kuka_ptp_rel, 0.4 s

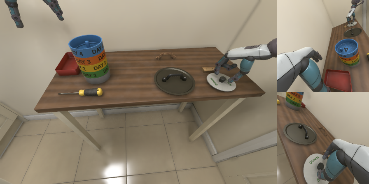R joints 135 64 -101 105 101 -50 -12, 752 -263 47, 1 0 -100, 64 77 0, 28, tips 21 25 154, 22 92 155, 9 54 93. L joints 8 95 50 98 111 -77 -23, 640 553 245, 0 0 -100, -82 58 0, 119, tips 21 16 151, 30 -131 152, 6 -133 153. Torso joints 290. Base. Camera 249 21 396, 62 18 -76, 28 -96 0

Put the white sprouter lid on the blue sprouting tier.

R: PTP_REL {A1 -0.59, A2 -0.05, A3 -0.89, A4 -0.02, A5 -0.42, A6 1.25, A7 -0.21}
R: GRIP(14.3)
R: SET_thumb({thumb_x 0.1, thumb_y 5.8, thumb_z -1.0})
R: SET_index({index_x 0.4, index_y -5.8, index_z 0.0})
L: PTP_REL {A1 -0.11, A2 -0.04, A3 -0.10, A4 0.07, A5 -0.05, A6 0.14, A7 -0.02}
SET_torso({t1 1.6})
